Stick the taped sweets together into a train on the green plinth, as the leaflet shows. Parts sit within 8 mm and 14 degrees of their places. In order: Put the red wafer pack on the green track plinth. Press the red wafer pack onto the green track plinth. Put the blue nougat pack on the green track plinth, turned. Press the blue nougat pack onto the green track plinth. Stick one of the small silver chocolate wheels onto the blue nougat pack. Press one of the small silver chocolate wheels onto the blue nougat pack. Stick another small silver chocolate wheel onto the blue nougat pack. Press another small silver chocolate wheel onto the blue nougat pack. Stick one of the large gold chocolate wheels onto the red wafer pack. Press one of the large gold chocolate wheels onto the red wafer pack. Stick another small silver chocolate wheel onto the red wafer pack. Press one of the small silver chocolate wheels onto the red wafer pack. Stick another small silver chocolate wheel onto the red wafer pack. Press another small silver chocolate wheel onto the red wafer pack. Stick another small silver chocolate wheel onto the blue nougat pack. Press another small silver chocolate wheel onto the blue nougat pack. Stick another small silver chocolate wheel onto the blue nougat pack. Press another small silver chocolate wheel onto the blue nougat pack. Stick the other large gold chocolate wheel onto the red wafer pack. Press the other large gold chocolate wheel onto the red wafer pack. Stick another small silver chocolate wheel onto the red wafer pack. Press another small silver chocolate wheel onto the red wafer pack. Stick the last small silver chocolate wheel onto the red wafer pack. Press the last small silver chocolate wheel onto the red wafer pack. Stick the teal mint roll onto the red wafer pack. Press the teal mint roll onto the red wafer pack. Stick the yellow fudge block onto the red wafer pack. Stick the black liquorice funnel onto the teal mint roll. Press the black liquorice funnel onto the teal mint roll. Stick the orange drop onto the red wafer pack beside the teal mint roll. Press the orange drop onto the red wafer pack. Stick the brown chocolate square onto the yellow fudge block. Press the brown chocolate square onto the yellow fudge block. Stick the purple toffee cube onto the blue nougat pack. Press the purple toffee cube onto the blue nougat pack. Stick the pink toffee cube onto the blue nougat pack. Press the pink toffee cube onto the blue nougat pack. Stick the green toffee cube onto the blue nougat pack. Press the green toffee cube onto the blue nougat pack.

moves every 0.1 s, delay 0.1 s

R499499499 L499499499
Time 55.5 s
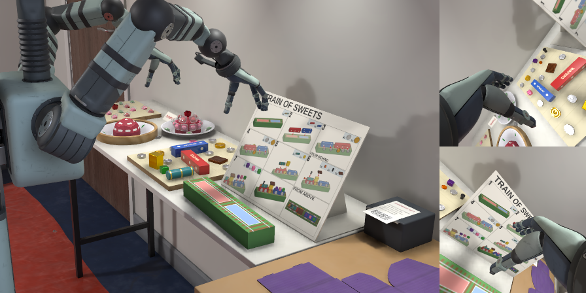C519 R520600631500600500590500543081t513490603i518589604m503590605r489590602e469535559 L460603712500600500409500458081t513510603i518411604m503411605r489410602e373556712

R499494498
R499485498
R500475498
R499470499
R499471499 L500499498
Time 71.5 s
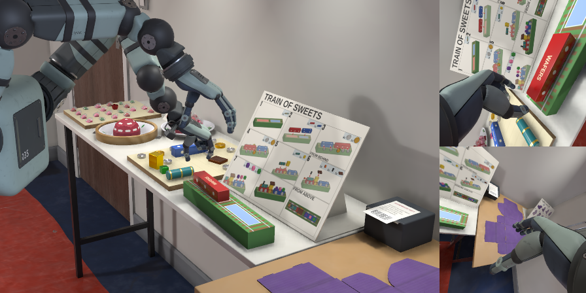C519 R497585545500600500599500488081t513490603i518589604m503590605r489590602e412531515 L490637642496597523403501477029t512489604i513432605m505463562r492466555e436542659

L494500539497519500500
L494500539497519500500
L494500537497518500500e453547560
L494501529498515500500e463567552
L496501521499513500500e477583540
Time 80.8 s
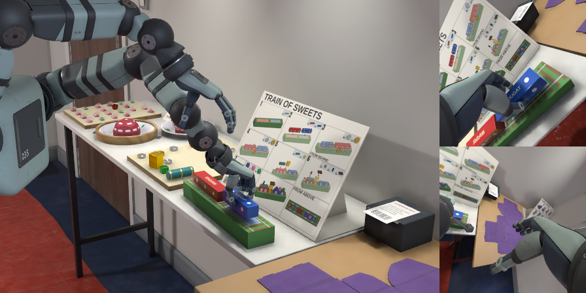C519 R497585544500600500599500488081t513490603i518589604m503590605r489590602e412530515 L518646589500600501412500453017t513481604i513441605m505462553r492464547e456567618

L501508504
L501507503499500498500
L500505501
L499503501t500492498i501508498
Lt500497500i500503500
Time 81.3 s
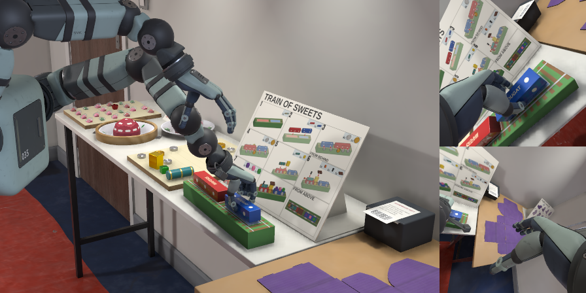C519 R497585544500600500599500488081t513490603i518589604m503590605r489590602e412530515 L520650591504600500412503452017t513481604i513441605m505462553r492464547e457569619

L499501500t500501500i500499500
L499500500
Lt500501500i500499500
hold
Lt500503500i500498500
Lt500506500i500494500m500501503r500501502
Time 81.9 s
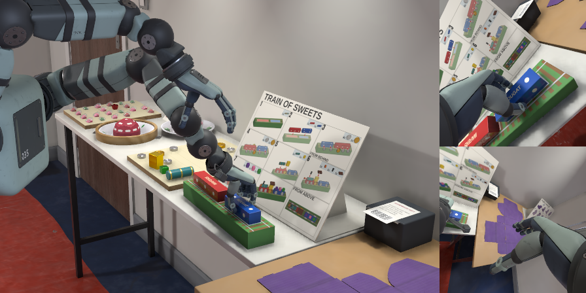C519 R497585544500600500599500488081t513490603i518589604m503590605r489590602e412530515 L519650590504600500412503452021t512483604i512438606m505462553r492464547e457570619

L499498501m500500505r500501504
L498489501t500503500i500497500m500500505r500501504
L497481500m500500505r500501505
L493481498m500501504r500501504
L488488496m500501504r500501504
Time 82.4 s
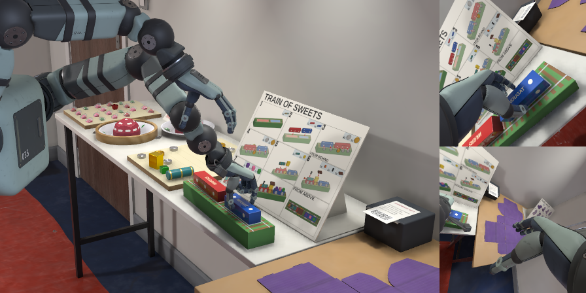C519 R498585544500600500599500488081t513490603i518589604m503590605r489590602e412530515 L519646590504600500412503452028t512488604i512433606m505462558r492466552e456567619

L484495495501500500500r500500502
L483500494e496495493
L488503496e496495492
L494504499e497498494
L498504500
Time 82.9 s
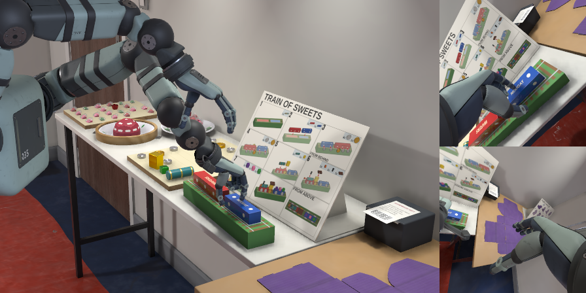C519 R497585544500600500599500488081t513490603i518589604m503590605r489590602e412531515 L513644588504600501412504452028t512488604i512433606m505463562r492466555e454563618

L499502500
hold
Li501500500
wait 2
L499497501
L499492501
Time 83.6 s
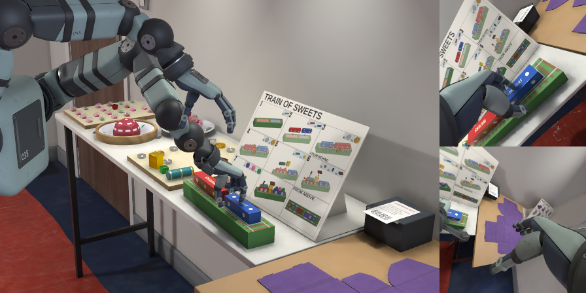C519 R497585544500600500599500488081t513490603i518589604m503590605r489590602e412531515 L512645588504600501412504452028t512488604i513433605m505463562r492466555e454563617

L498485505e495488503
L496481511t501498500i500502500e492481506
L493480524501502501500t501496500i500504500
L490482536503505502500t500499500i499501500
L488486546506508503500t500499500
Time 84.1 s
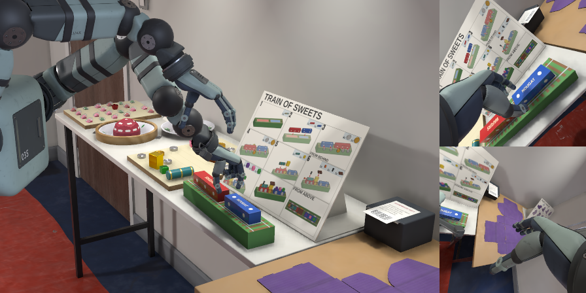C519 R497585544500600500599500488081t513490603i518589604m503590605r489590602e412531515 L510637594503600501411503454024t513486604i513436605m505463562r492466555e451556621

L487489552509511504500i500499500
L486491553511513505500
L486493554511514505500
L487495554511514504500
L489497554511514503500
